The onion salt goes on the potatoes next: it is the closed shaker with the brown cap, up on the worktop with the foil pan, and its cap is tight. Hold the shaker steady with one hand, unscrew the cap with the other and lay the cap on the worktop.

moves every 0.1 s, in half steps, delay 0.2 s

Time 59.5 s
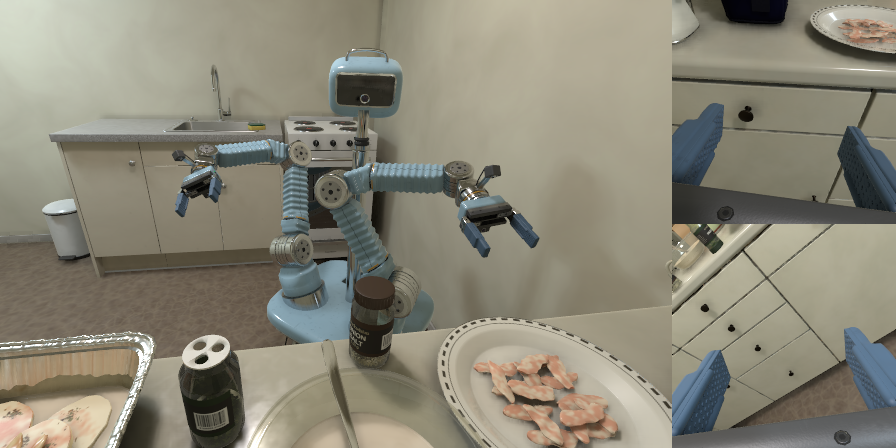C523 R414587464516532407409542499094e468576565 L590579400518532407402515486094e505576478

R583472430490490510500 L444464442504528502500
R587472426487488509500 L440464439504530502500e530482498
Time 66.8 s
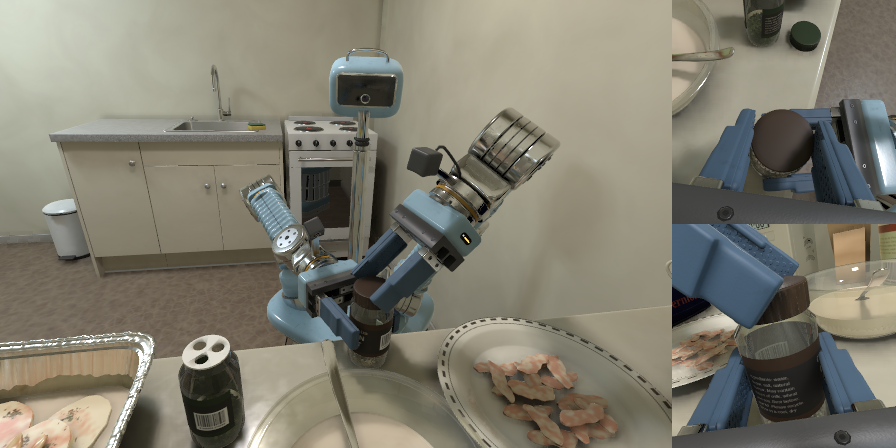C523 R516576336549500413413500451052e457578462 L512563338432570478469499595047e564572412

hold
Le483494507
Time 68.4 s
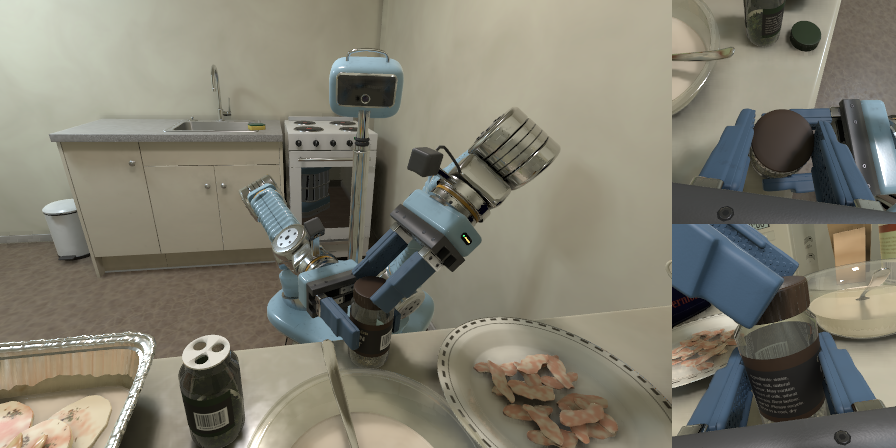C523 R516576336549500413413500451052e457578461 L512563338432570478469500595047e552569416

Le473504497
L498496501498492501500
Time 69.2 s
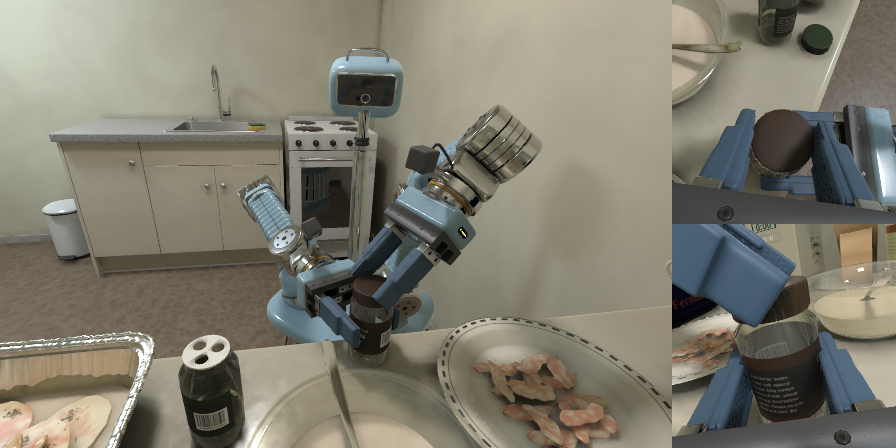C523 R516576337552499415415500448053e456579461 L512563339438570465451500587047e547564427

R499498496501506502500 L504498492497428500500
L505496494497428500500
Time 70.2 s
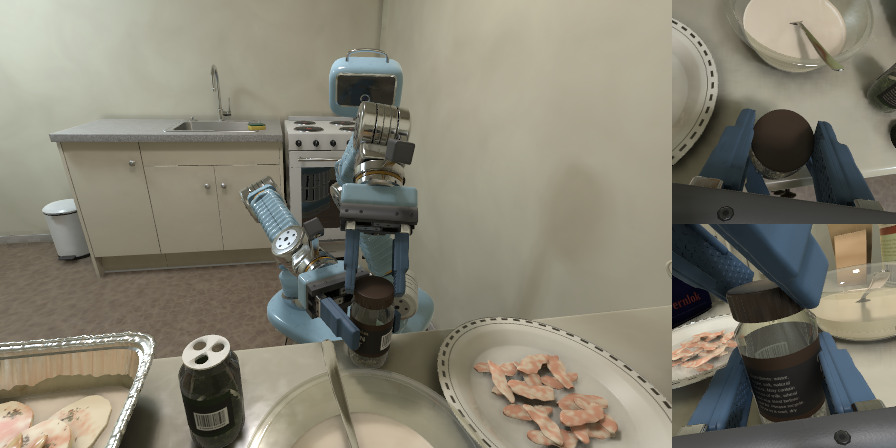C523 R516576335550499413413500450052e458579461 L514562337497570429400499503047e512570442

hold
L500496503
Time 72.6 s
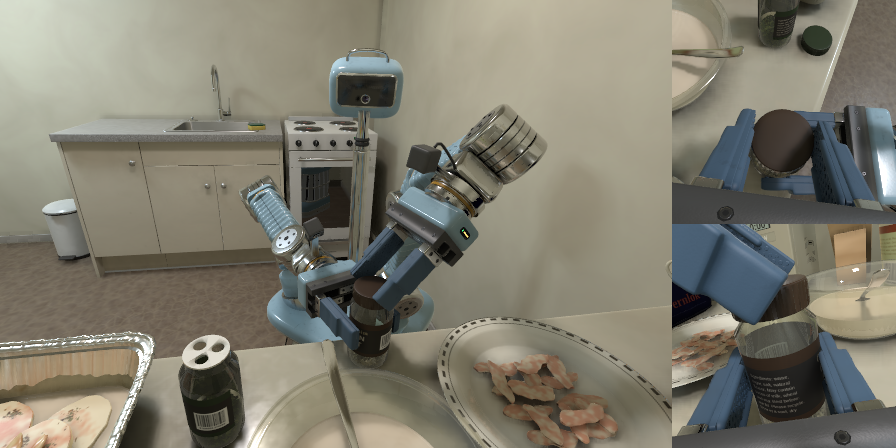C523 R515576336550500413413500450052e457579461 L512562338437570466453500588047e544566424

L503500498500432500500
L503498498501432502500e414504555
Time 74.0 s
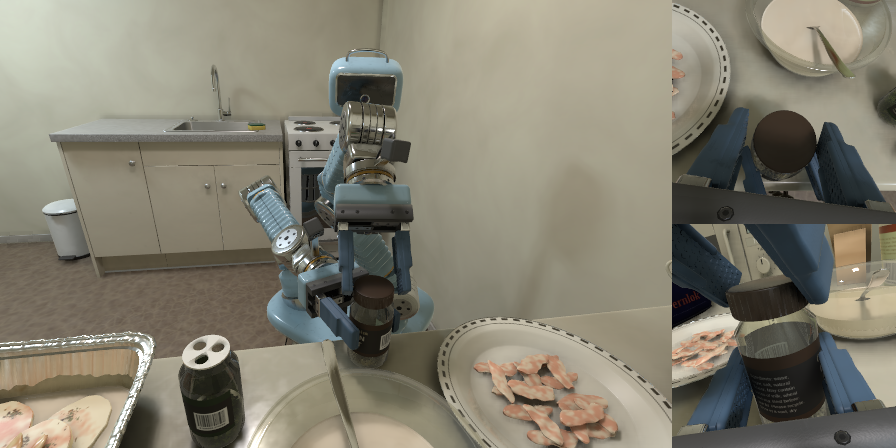C523 R516576336549500413413500451052e457579461 L514562337502570428400500497057e507573439

L498498501500532500500
L495496503500556500500
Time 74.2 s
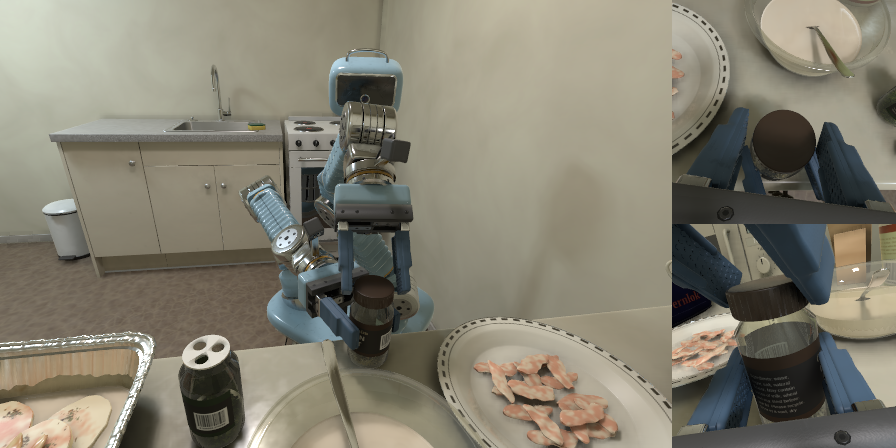C523 R516576336549500413413500451052e457579461 L514562337500570428400500500057e508573440

L495496503500574500500
L493496505500584500500
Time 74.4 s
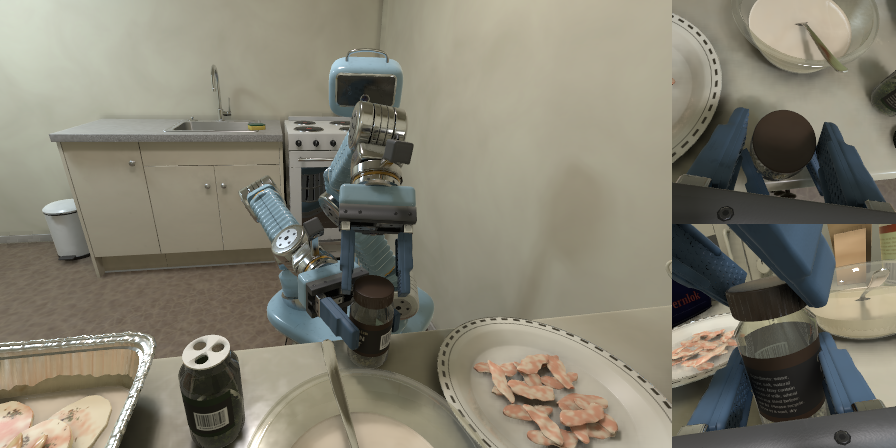C523 R516576336549500413413500451052e457579461 L514562337489570429401500516057e513570441

L493496505500588500500
L492498506501590502500
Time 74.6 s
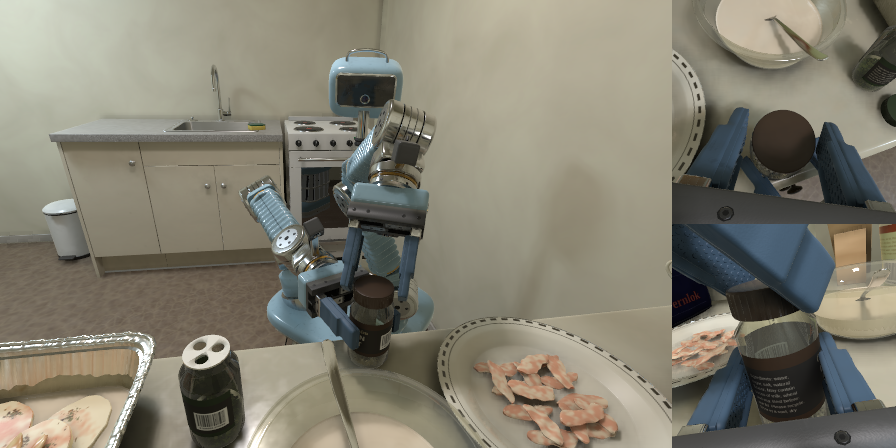C523 R516576336549500413413500451052e457579461 L513562337470570435409500542057e523566441

L496496508501586502500e595502416
L497494510500576503500e569518407
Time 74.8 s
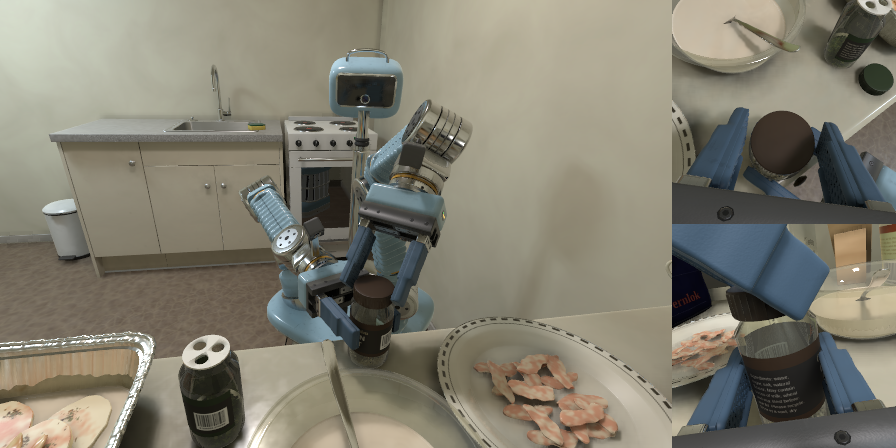C523 R516576336549500413413500451052e457579461 L512563337452570448426500567057e534564435

L499494508498564501500
L500496507498546501500
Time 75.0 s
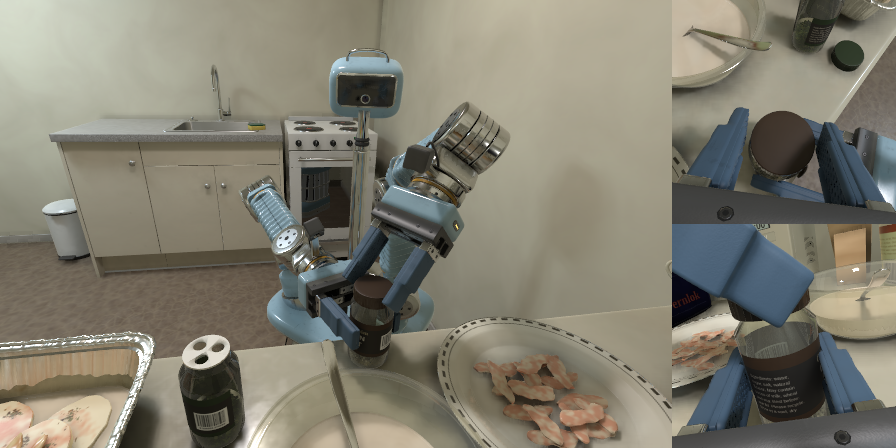C523 R516576336549500413413500451052e457579461 L512562337440570462447500585057e541565427

L501496504500532500460
L501496504501516502460
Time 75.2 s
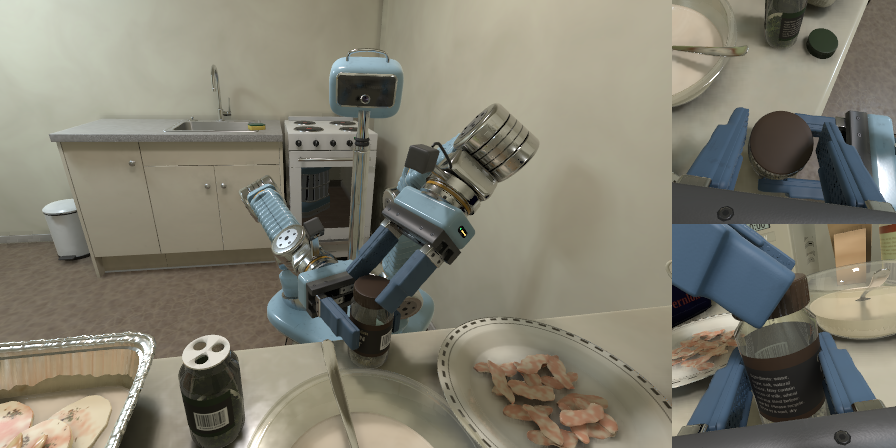C523 R516576336549500413413500451052e457579461 L512562338434570472462500592057e544568419

L500498503501506502460
L500498503500500500490
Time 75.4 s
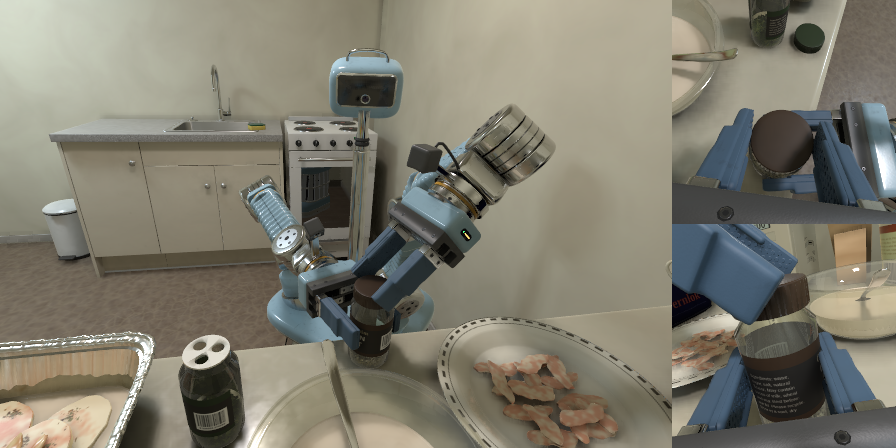C523 R516576336549500413413500451052e457579461 L512562338432570477469500595047e546570414

L500498503500498500490
L498498501500486500490
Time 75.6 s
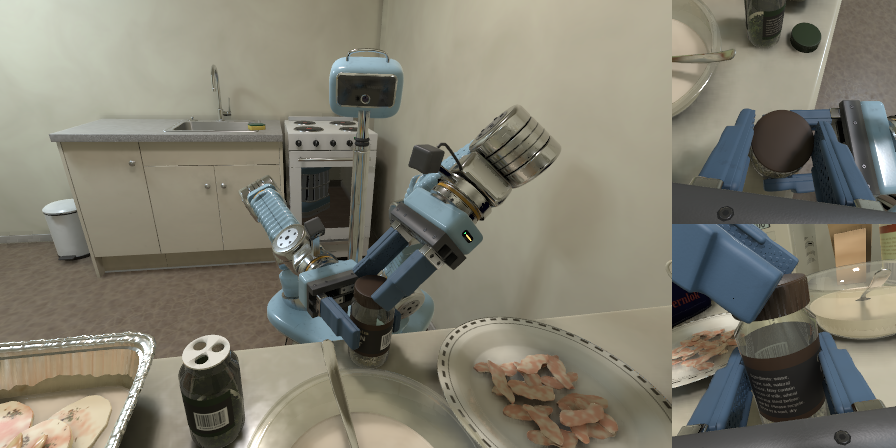C523 R516576336549500413413500451052e457579461 L512562338432570477469500595047e546570414

L500498500500472500500
L499498498500454500500
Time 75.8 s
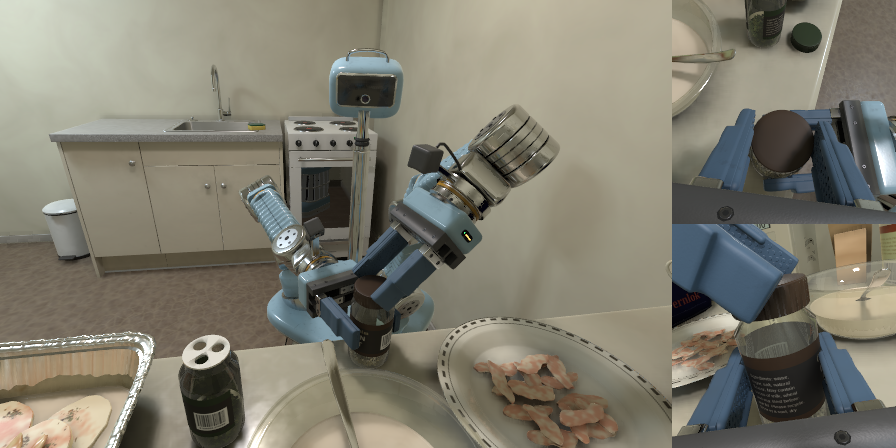C523 R516576336550500413413500450052e457579461 L512562338432570476466500594047e545569416

L502500499500444500500
L502500499500436500500e448478583
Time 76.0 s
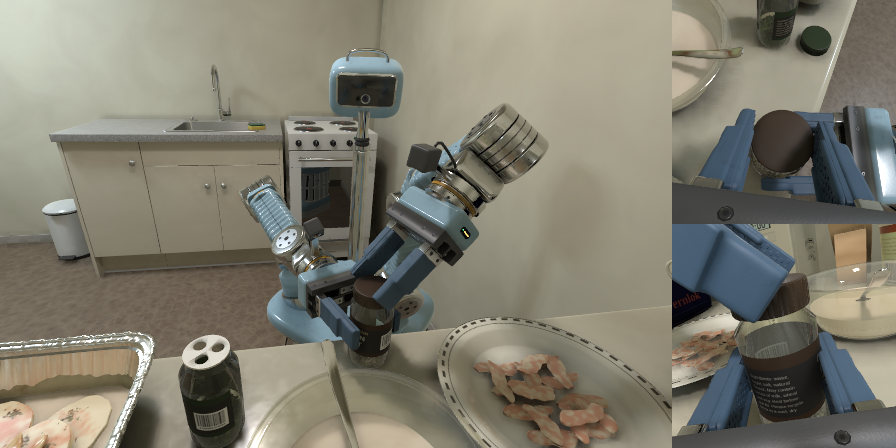C523 R516576336550500413413500450052e457579461 L512562338437570467454500589047e544566423

L504500499501434502500
L504498499501432502500
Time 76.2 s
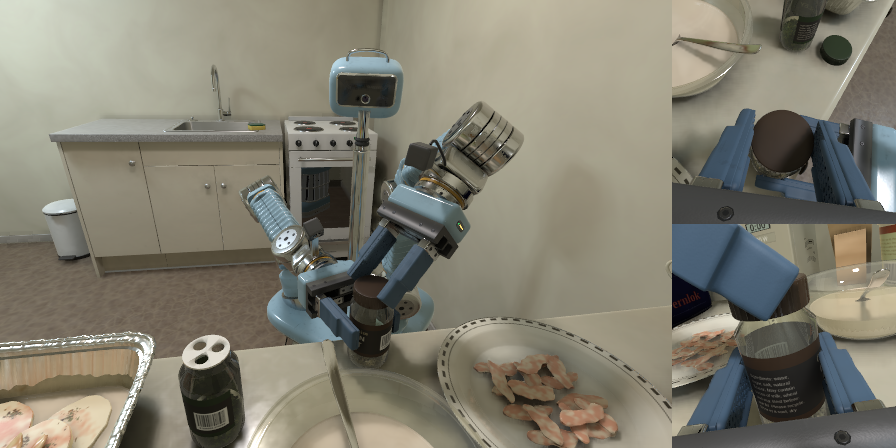C523 R516576335550499413413500450052e457579461 L512562337445570454436501577047e540564432

L506498501501432502500
L504498499500432500500
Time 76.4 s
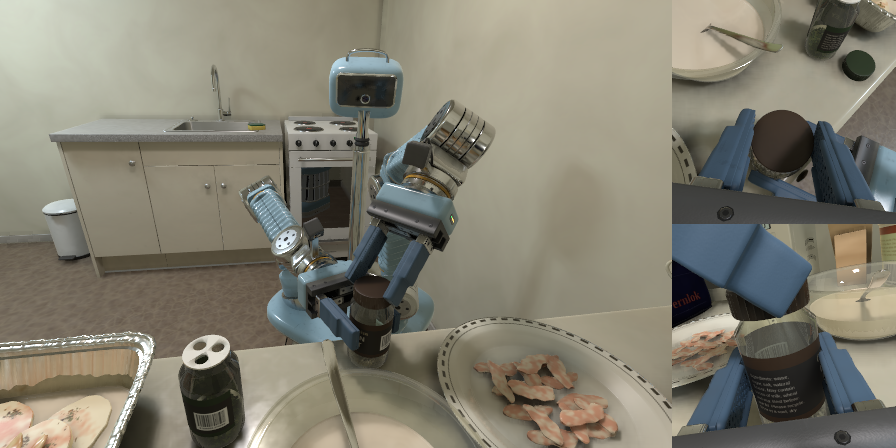C523 R516576335550500413413499450052e457579461 L513562337456570443421500561047e533563438

L504498499500432500500
L503498500500436500500
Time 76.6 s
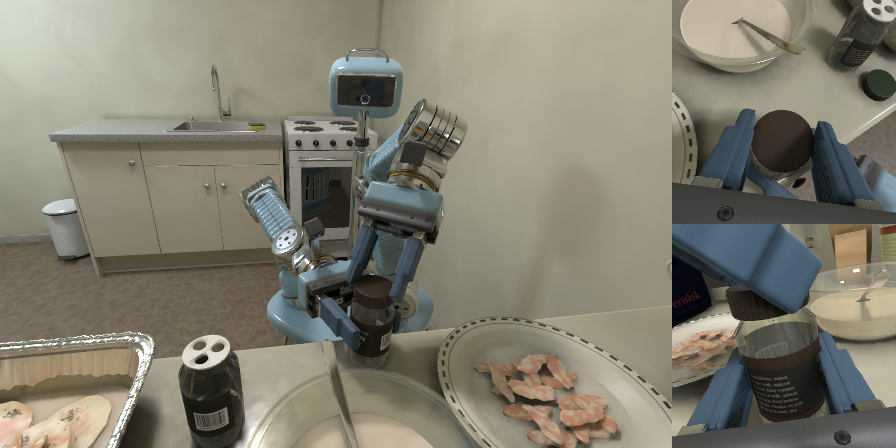C523 R516576336550500413413499450052e457579461 L513562337471570435409500541047e524565442

L504498502500442500500
L504498502498456501500
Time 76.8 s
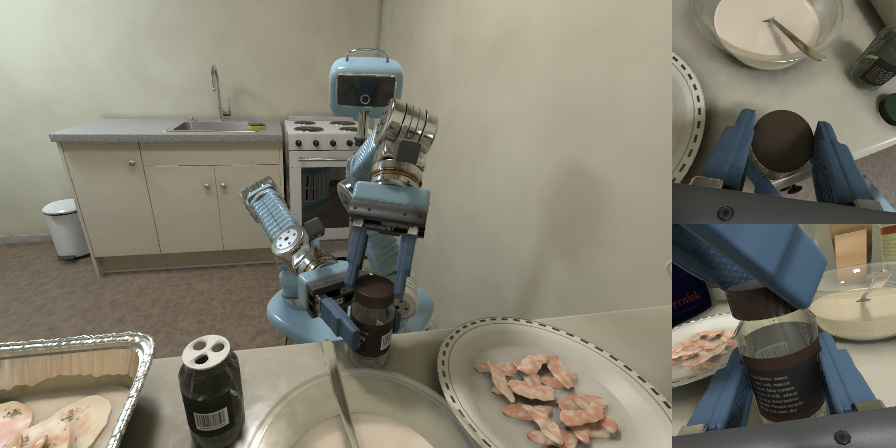C523 R516576335550500413413499450052e457579461 L514562337485570430402500521047e516568442

L502498503498468501500e455528481
hold
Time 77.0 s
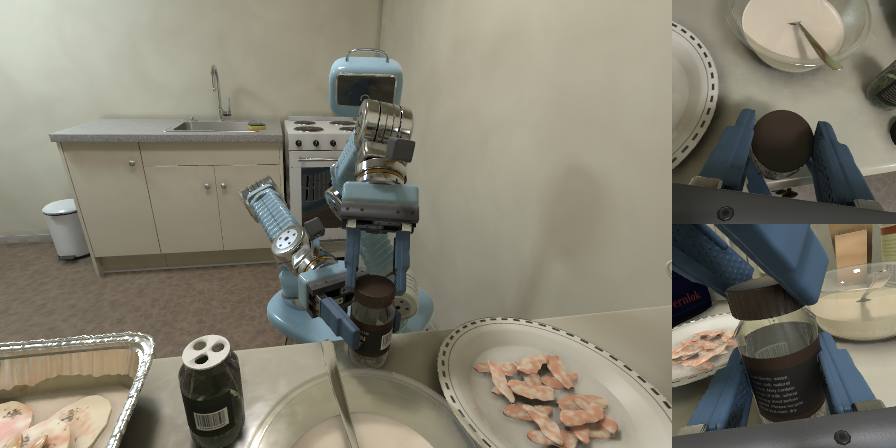C523 R516576336550500413413499450052e457579461 L514562337497570428400500504047e511571441

L498500501500492500500
hold
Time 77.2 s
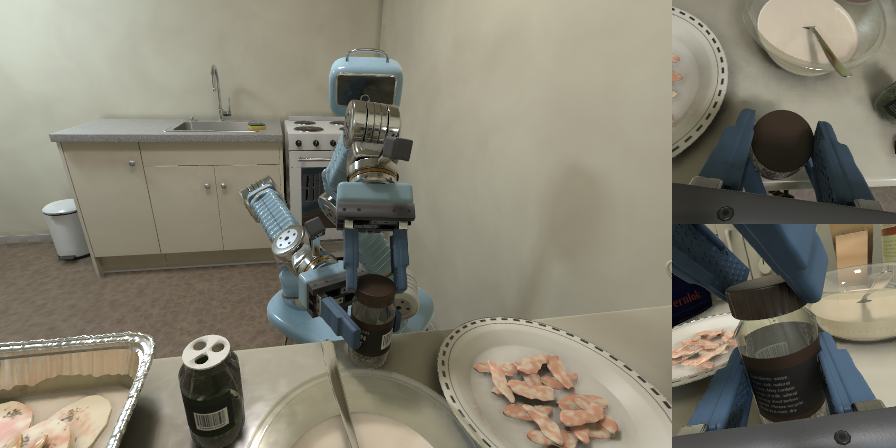C523 R516576336550499413413499450052e457579461 L514562337502570428400500497047e508573439

L501500502500500500500
hold
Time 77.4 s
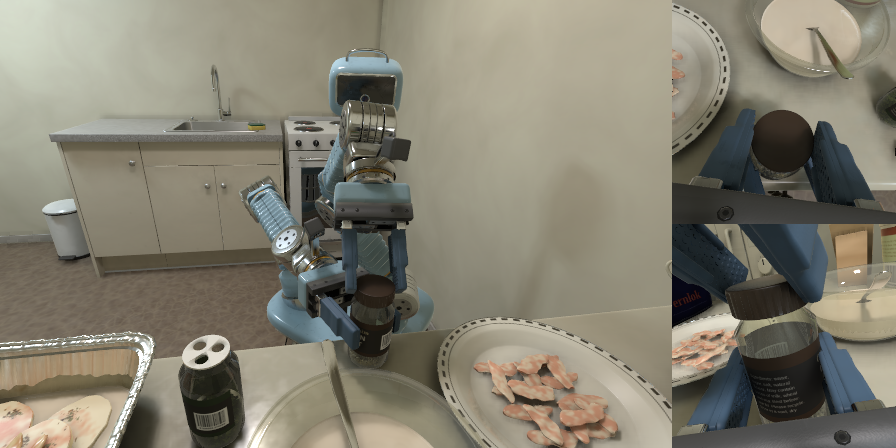C523 R516576336550500413413499450052e457579461 L514562337503570428400500496047e508573439

hold
L500496503500500500500
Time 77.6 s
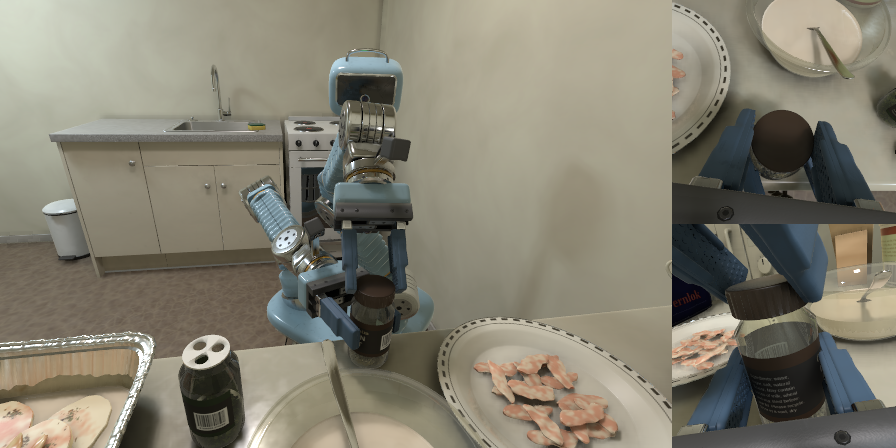C523 R516576335550500413413499450052e457579461 L514562337503570428400500496047e508573439

hold
hold
hold
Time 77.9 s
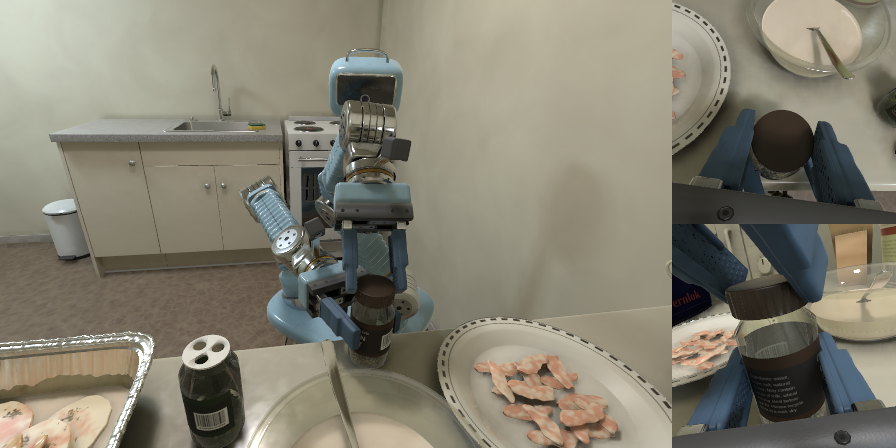C523 R516576336550500413413499450052e457579461 L514562337503570428400500496047e508573439

L500496503
hold
hold
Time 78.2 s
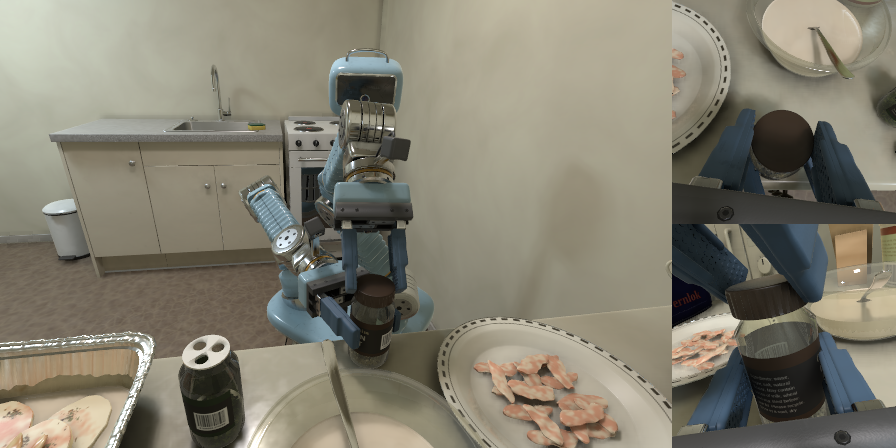C523 R516576336550500413413499450052e457579461 L514562337503570429400500496047e508573439

hold
hold
L500496503500500500510
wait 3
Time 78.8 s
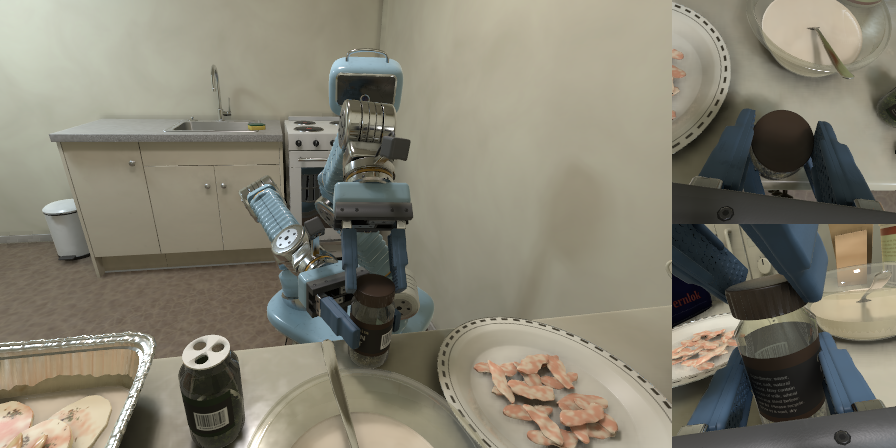C523 R515576336549500413413500451052e457579461 L514562337503570429400500496055e508573439

L498498501500508500500
L498500501498522501500
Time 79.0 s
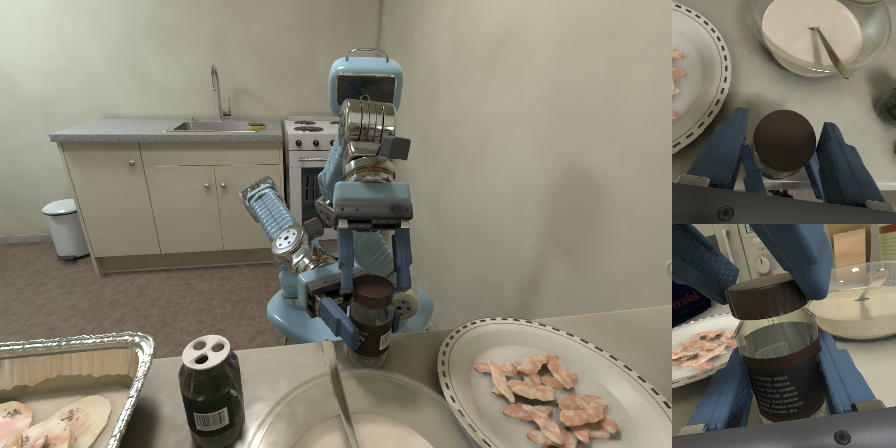C523 R515576336549500413413500451052e457579461 L514562337503570429400500496057e508573439

L498500501498542501500
L495498503500564500500
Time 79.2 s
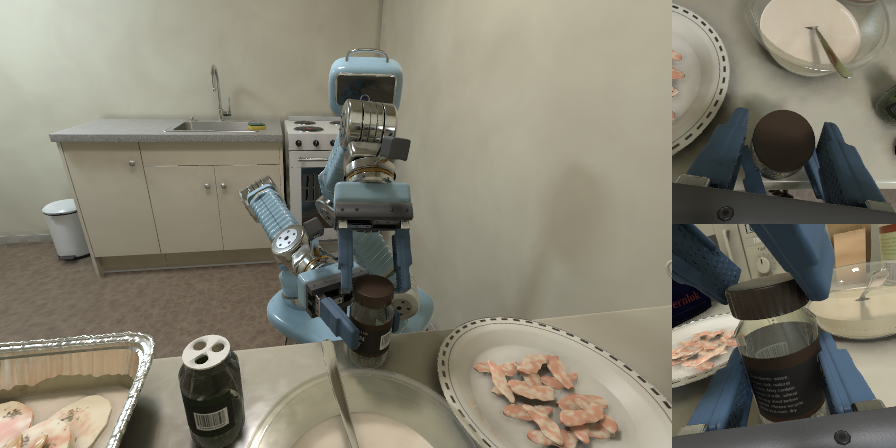C523 R516576336549500413413500451052e457579461 L514562337499570428400500502057e509572440

L493498505500580500500
L493498505500586500500
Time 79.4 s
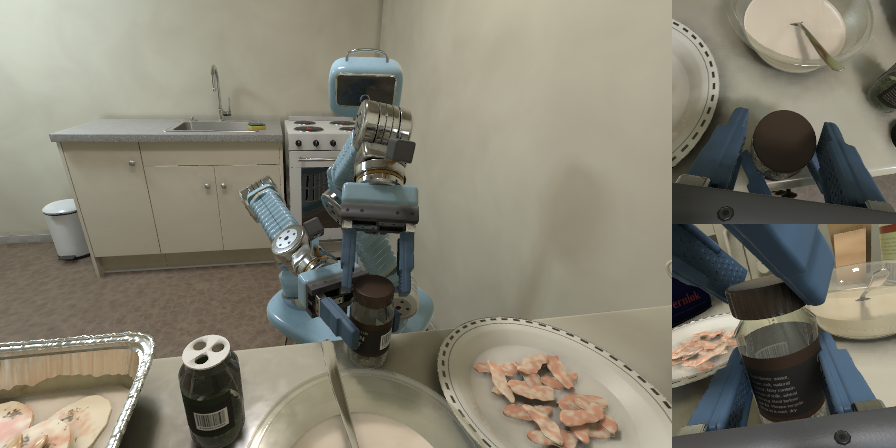C523 R516576336549500413413500451052e457579461 L514562337485570430402500521057e515569442

L492498506500588500500
L492496506500588500500
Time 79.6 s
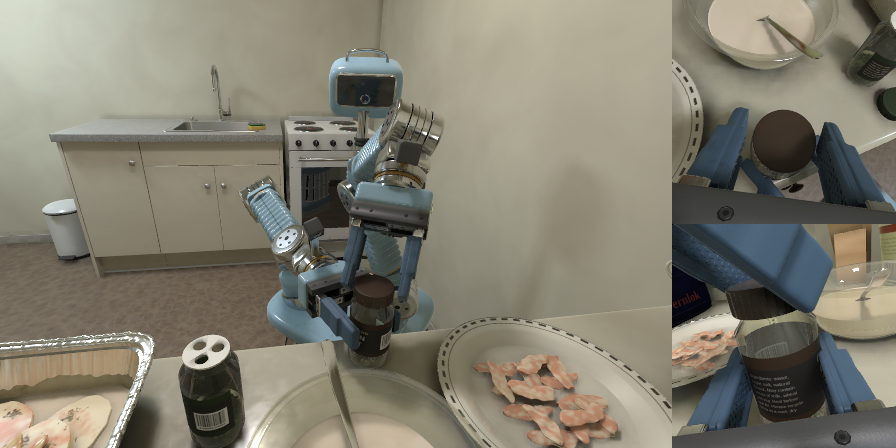C523 R516576336549500413413500451052e457579461 L513562337466570437412500548057e526565440

L496494508500584503500
L499492508500572503500
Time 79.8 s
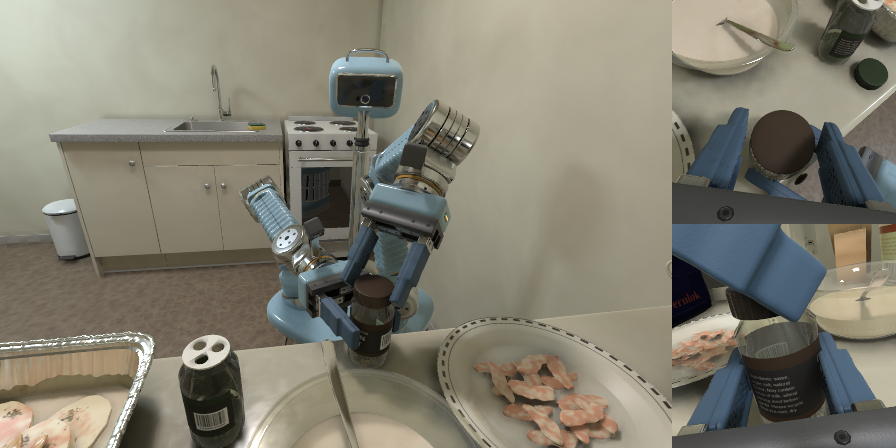C523 R516576336549500413413500451052e457579461 L512563337449570450430500572057e536564434

L501494509500556503500
L500496507500540500500
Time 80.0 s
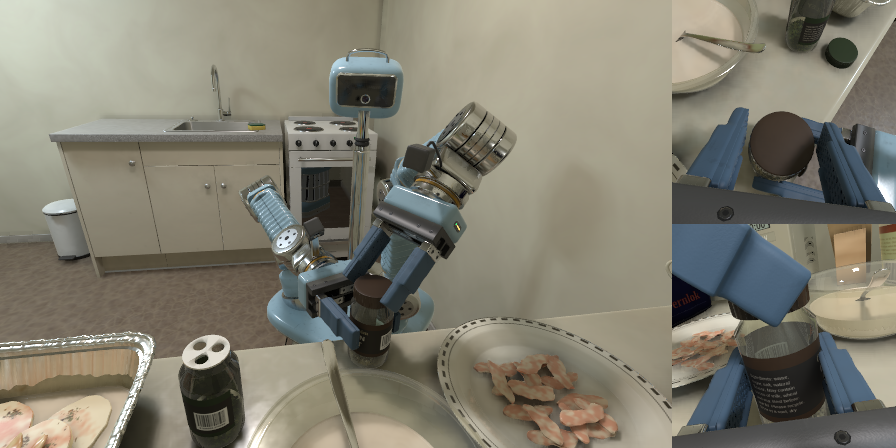C523 R516576336549500413413500451052e457579461 L512562338438570464450500587057e543565425

L499498506500526500460
L498498504500512500460
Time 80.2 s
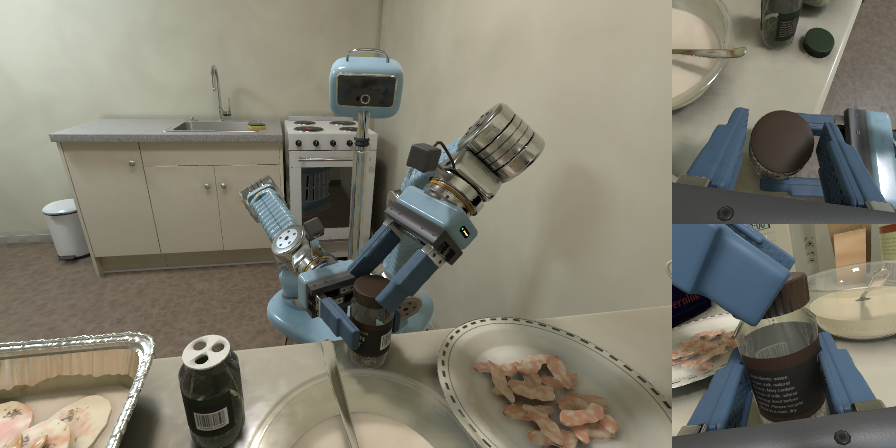C523 R516576336549500413413500451052e457579461 L512562338433570474464500593057e546568418

L500498503500504500460
L500498503501500502490
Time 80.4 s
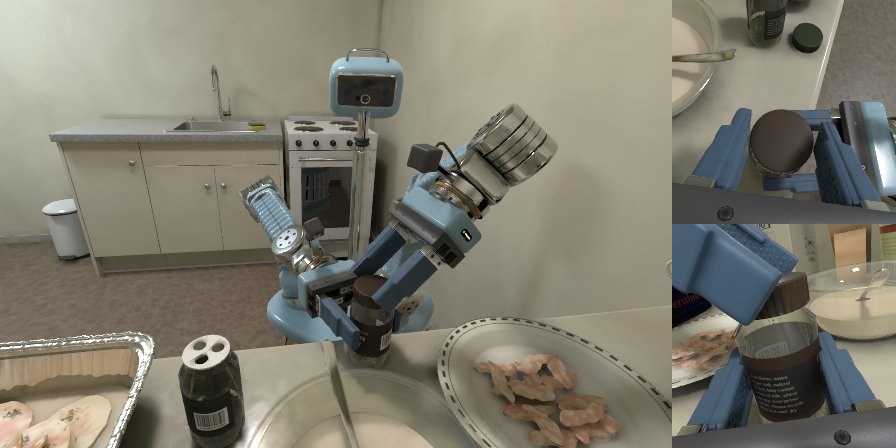C523 R516576335549500413413500451052e457579461 L512562338432570477469500595047e546570414

L500498503501494502490
L500496503500480500490
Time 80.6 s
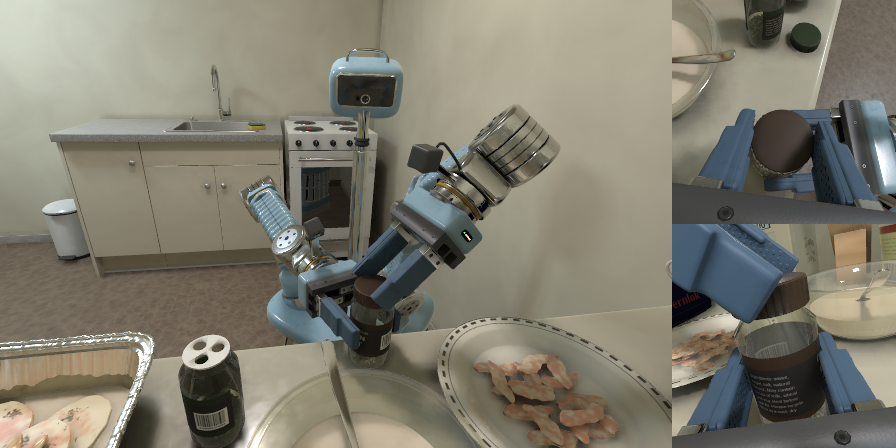C523 R516576336549500413413500451052e457579461 L512562338432570478469500595047e546570414

L500498500500464500500e481472563
L500498500500450500500
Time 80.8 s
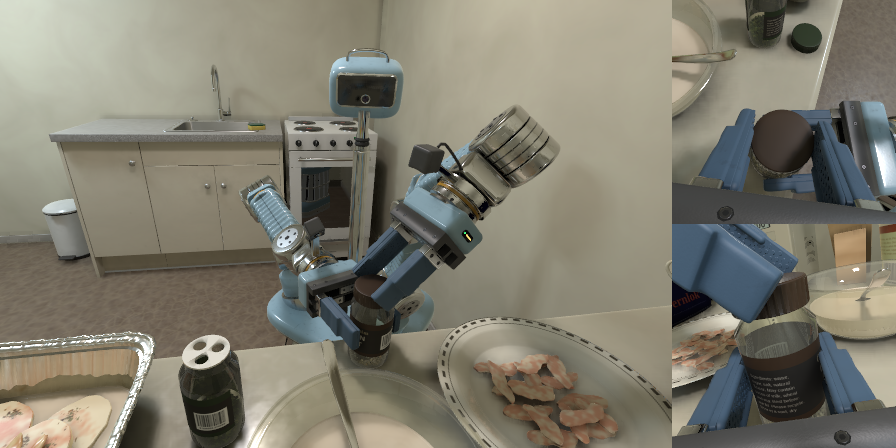C523 R516576336550500413413500450052e457579461 L512562338433570474464500593047e546569417

L502498499500440500500
L503498498500436500500
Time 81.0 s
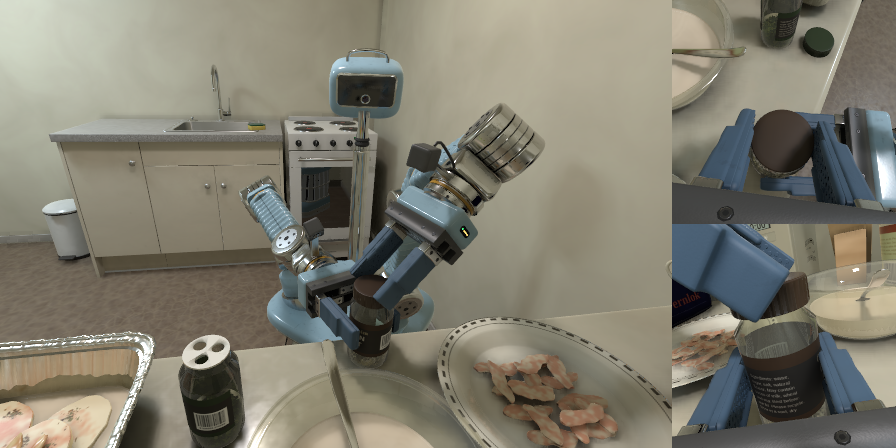C523 R516576336550500413413500450052e457579461 L512562338438570464450500587047e543566425

L504498499501432502500
L504498499501432502500
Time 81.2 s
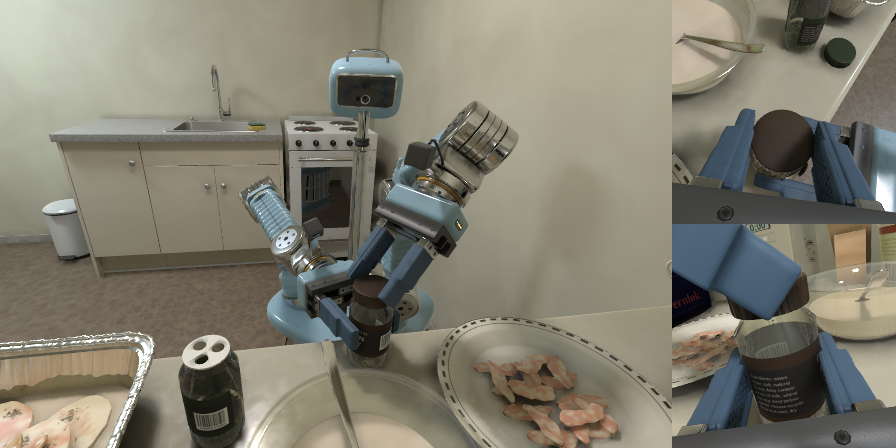C523 R515576335550500413413500450052e457579461 L512562337447570452433501574047e539564433

L506496501500432500500
L506496501500432500500
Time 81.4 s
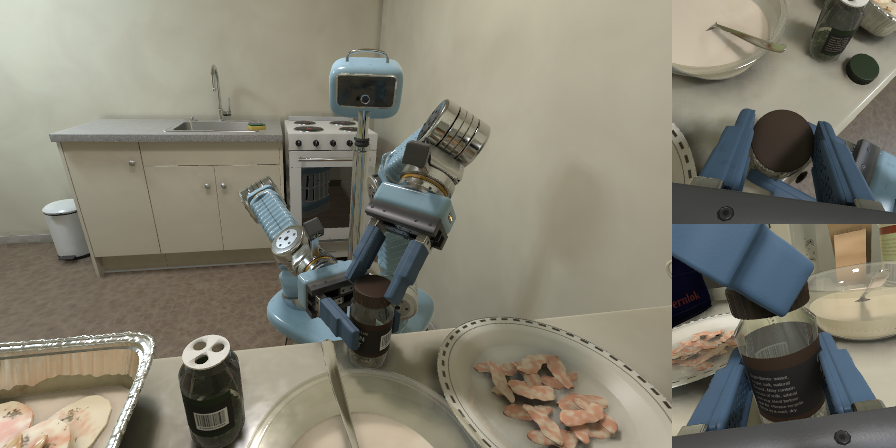C523 R516576335550500413413499450052e457579461 L513562337459570441418500557047e532564439

L506496501500434500500
L503494500500438500500
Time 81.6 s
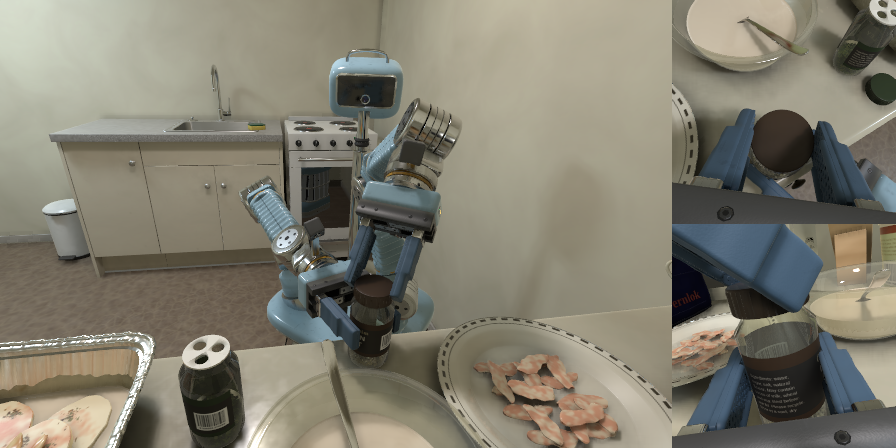C523 R516576336550500413413500450052e457579461 L513562337474570433407500537047e523565442

L503492500498448501500
L504490502498460501500e448530475
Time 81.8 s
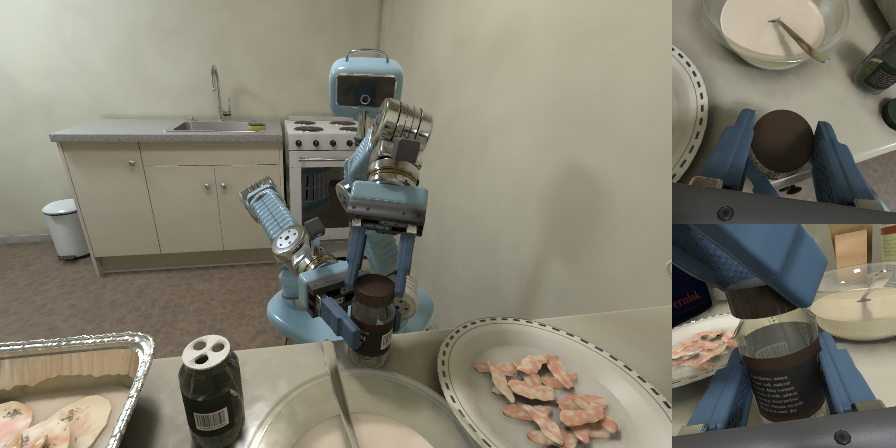C523 R516576336550500413413500450052e457579461 L514562337488570430401500517047e516568442

L502492503500474500500e456530470
Le473520475
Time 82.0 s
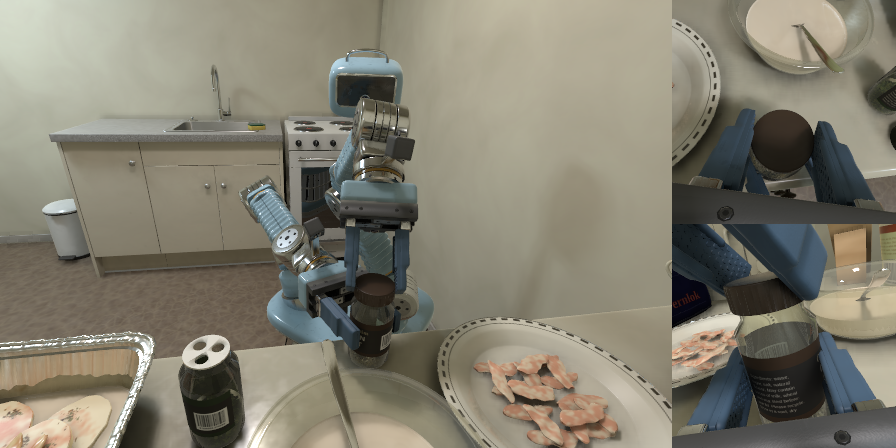C523 R516576336549500413413500451053e457579461 L514561337498569428400500502047e511571440

hold
L500496503
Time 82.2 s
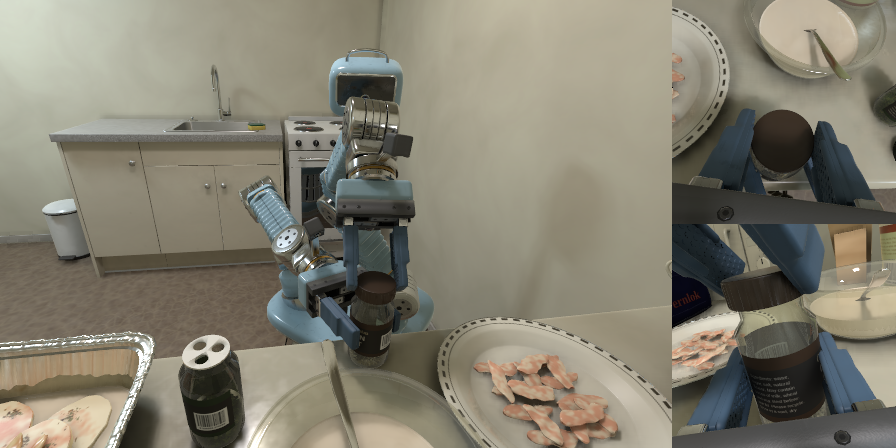C523 R516576336550500413413500450053e457579461 L514561337503570428400500497047e508574438

hold
hold
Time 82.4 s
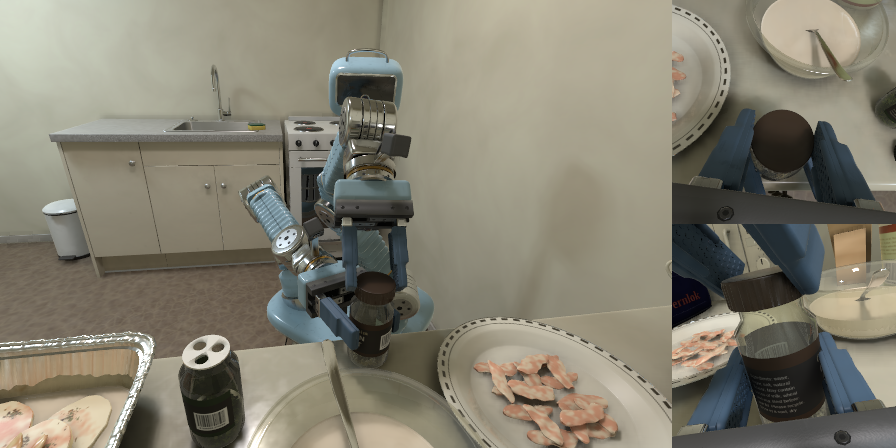C523 R516576336549500413413500451052e457579461 L514561337502570428400500497047e507574438

L501488502e499502488
R500498503500500500522 L500478503e501506477
L500474503e504506470
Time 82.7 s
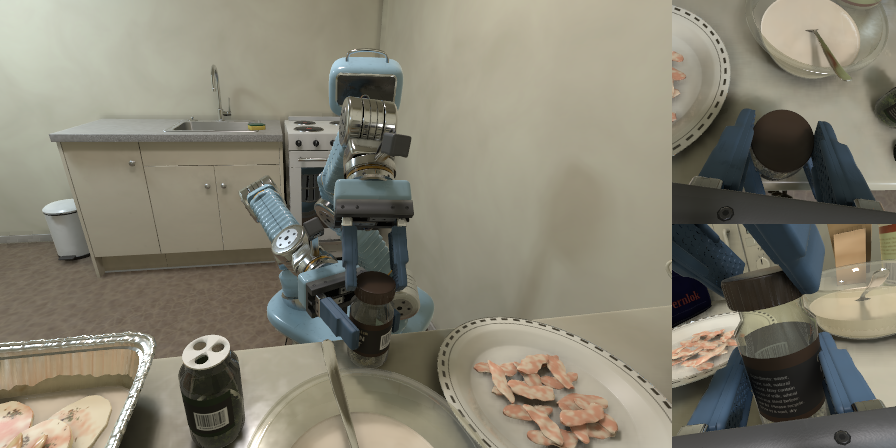C523 R516576336549500413413500451052e457579461 L514560337502570428400500497047e508574437

L500478503e505506472
L501480502e504506475
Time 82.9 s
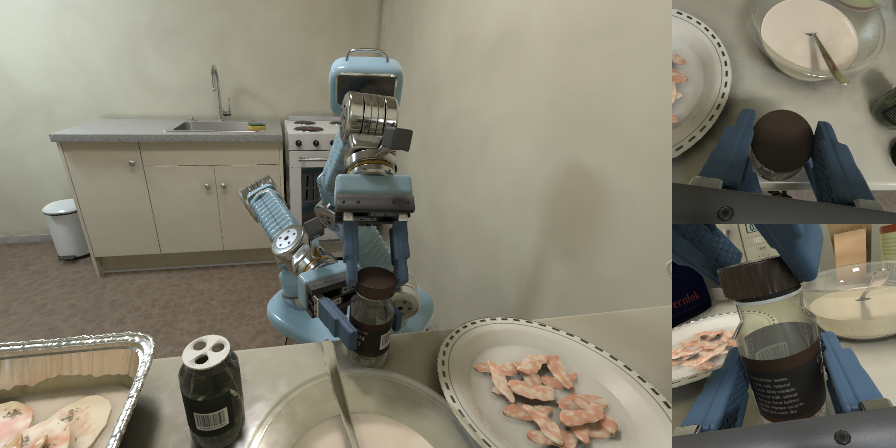C523 R515576336549500413413500451073e457579461 L514558337502570428400500497047e508574434

L500482503e503506476
L490482500497502500500e501508480
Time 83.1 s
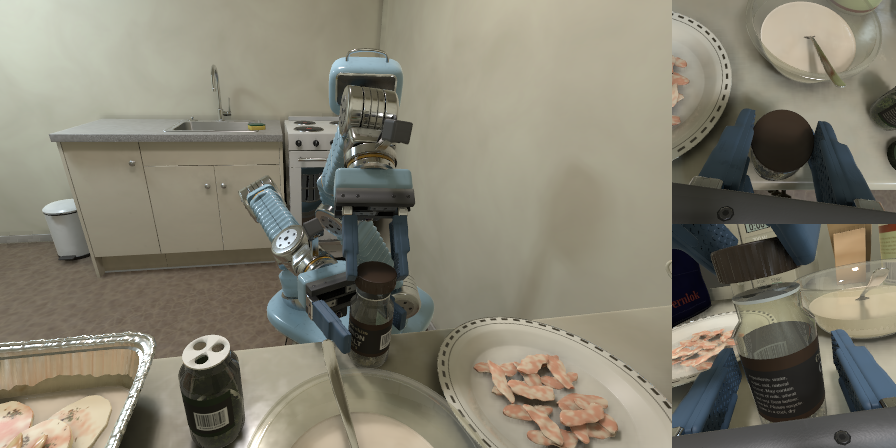C523 R515576335549500413413500451074e457579461 L514556337502570428400500497047e508575432

L478484493493504500500e496508483
L460486484488508501500e488510496
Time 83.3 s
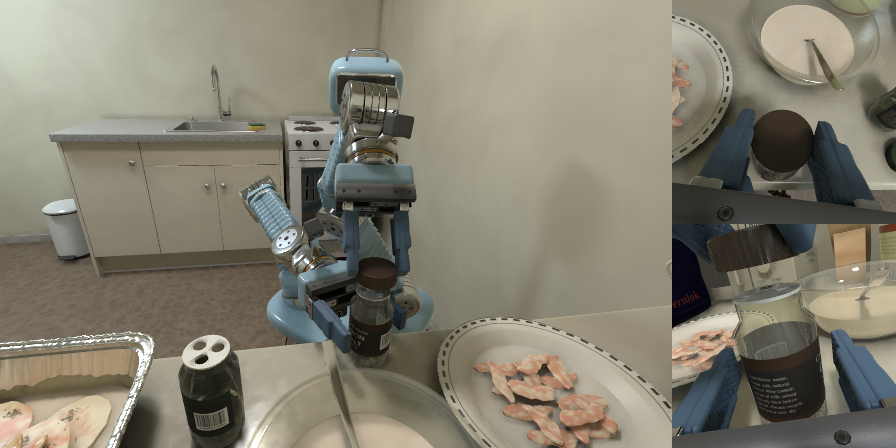C523 R516576336549500413413500451074e457579461 L514555337502569428400500497047e508575430

R501496504 L441490475481512501500e478510511
R496494515 L428496470478516501500e475508523
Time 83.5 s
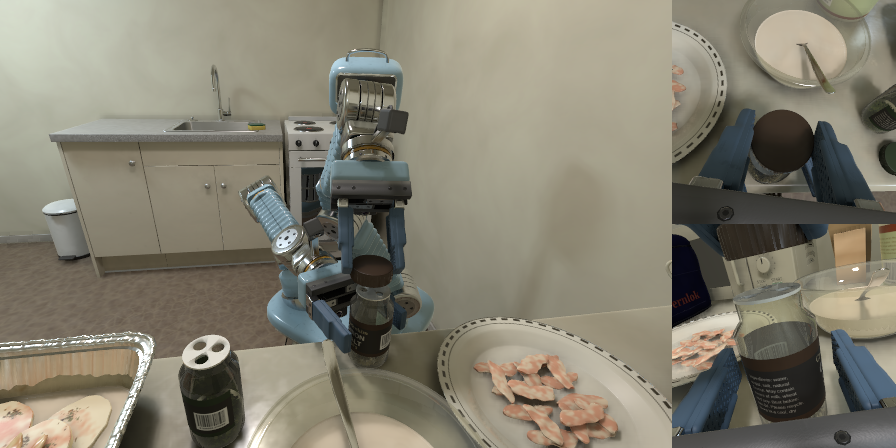C523 R515576335549500413413500451074e457579461 L510554335500567426400500499047e508576429

R486494529 L420502470478518501500e473510524
R471492552 L419510472483520500500
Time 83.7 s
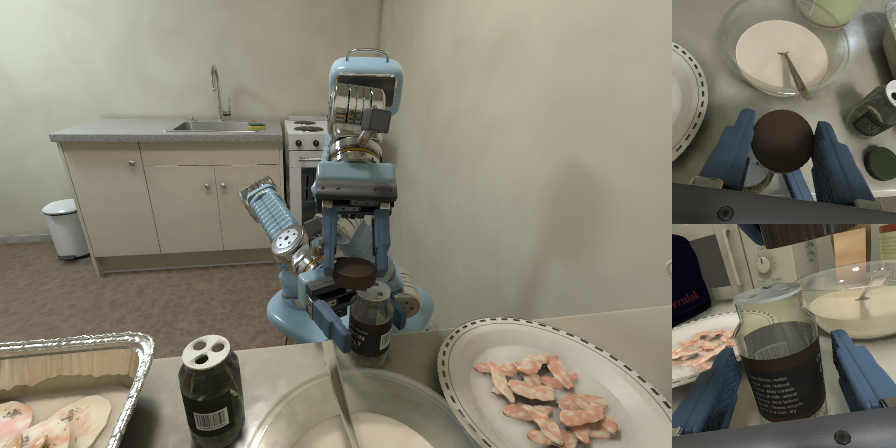C523 R515576336549500413413500451074e457579462 L504554332497562421400500504047e505577431

R460492572 L421522475488520501500
R449490585 L437542481500518500500
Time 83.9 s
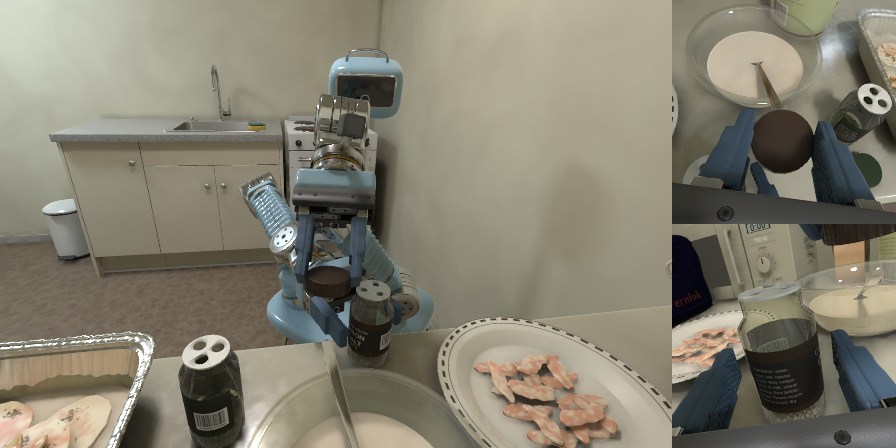C523 R513576340549500413413500451074e457575467 L496555329491557418401500511047e503578433

R442488588 L456562489509516499500
R430488578 L477576495515510497500
